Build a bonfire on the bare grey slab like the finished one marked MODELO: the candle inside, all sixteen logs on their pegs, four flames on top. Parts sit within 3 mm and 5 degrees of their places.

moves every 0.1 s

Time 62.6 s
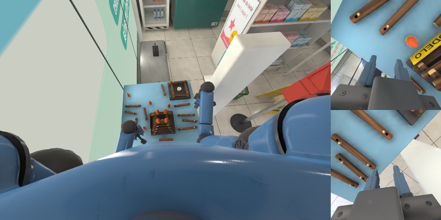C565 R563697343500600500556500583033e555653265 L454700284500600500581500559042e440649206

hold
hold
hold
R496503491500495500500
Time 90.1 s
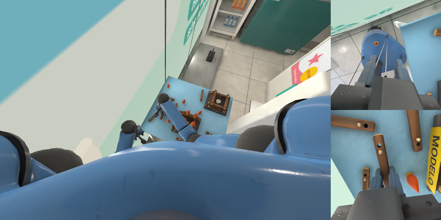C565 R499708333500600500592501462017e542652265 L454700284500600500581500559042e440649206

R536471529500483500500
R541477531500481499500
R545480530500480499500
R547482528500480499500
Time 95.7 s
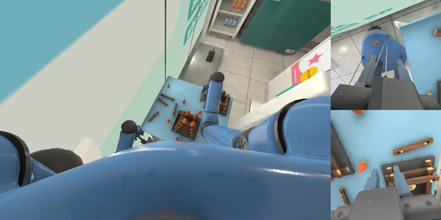C565 R575692357500600500542500591033e560648280 L454700284500600500581500559042e440649206

R443509514500501500500
R443509515500501500500
R443509515500501501500
R443510514500501501500
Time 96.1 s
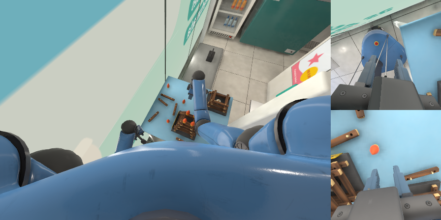C565 R549696363501600499544500590033e553647284 L454700284500600500581500559042e440649206

R444511515501501501500
R444513514501501501500
R444515514
R446516514500501500500
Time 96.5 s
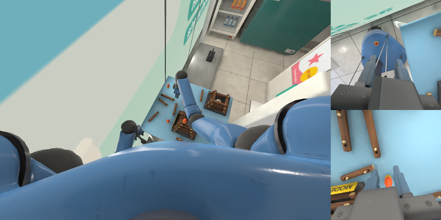C565 R524703370500600500545500589033e544643291 L454700284500600500581500559042e440649206

R449516513
R456514511500501501500
R469510508
R482505506
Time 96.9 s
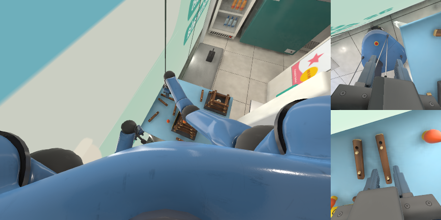C565 R507708374500600499546501589033e535636300 L454700284500600500581500559042e440649206

R493502503
hold
hold
R500500500
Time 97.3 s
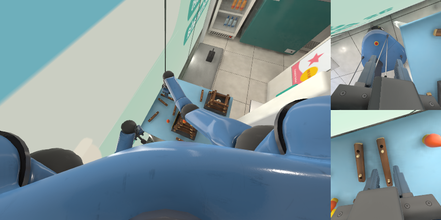C565 R506708374500600500546500589033e533635301 L454700284500600500581500559042e440649206

R500503500
R500511500
R500517499
R500519500501500500500
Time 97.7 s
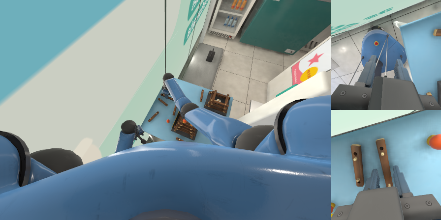C565 R506714374500600500546500589033e533634302 L454700284500600500581500559042e440649206

R500516500
R500509500
R500503500500500500467
hold
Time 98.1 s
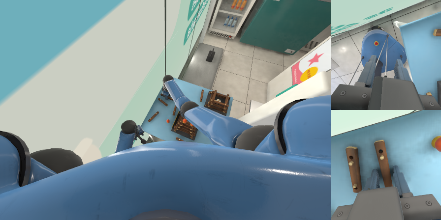C565 R506718374500600500546500589033e532633303 L454700284500600500581500559042e440649206

hold
hold
hold
hold
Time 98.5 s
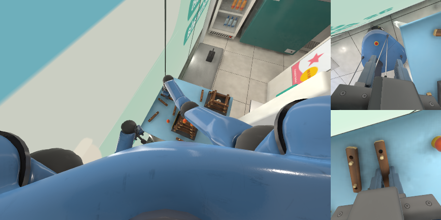C565 R506718374500600500546500589017e532633303 L454700284500600500581500559042e440649206

R502496500
R508487499
R518476498
R529465497
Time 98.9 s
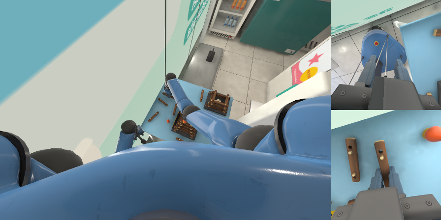C565 R512710374500600500546500589017e536636300 L454700284500600500581500559042e440649206

R540461496
R550466496499499500500
R556475496
R559484496500499499500
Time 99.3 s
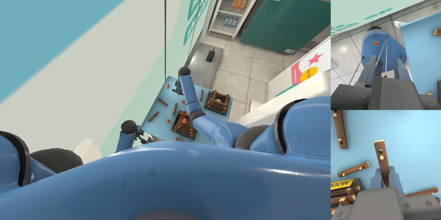C565 R534696372499600500545500589017e545642294 L454700284500600500581500559042e440649206

R562490495500499499500
R563491495
R562492495499499500500
R561492495
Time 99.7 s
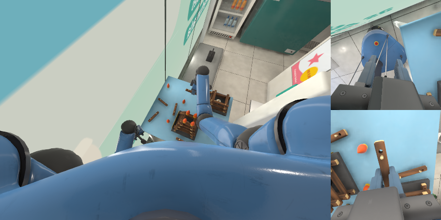C565 R562693370499600500543501590017e555644291 L454700284500600500581500559042e440649206

R562493495500499499500
R562495495
R561497495500499499500
R562500495
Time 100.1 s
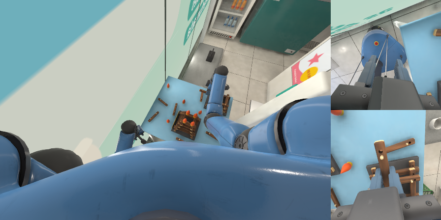C565 R589691367500600500542500591017e565643291 L454700284500600500581500559042e440649206

R561503495500499499500
R557505496
R549506497500499500500
R535504497
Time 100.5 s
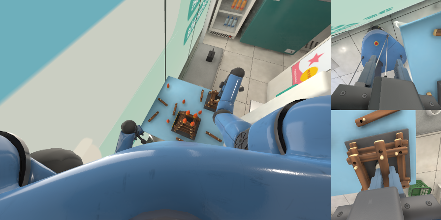C565 R613693365499600500541501591017e576638294 L454700284500600500581500559042e440649206

R521502498
R509501499
hold
hold
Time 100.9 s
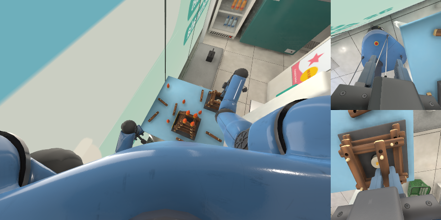C565 R617694365500600500541500591017e579637295 L454700284500600500581500559042e440649206

hold
R500500500
R501500503
R503501508
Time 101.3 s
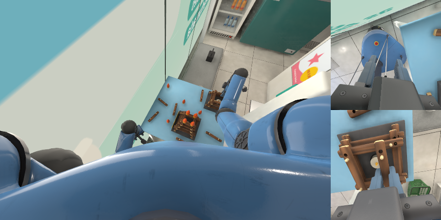C565 R617694366500600500541500591017e579637296 L454700284500600500581500559042e440649206

R504503512
R504504511
R503504507
R502504503
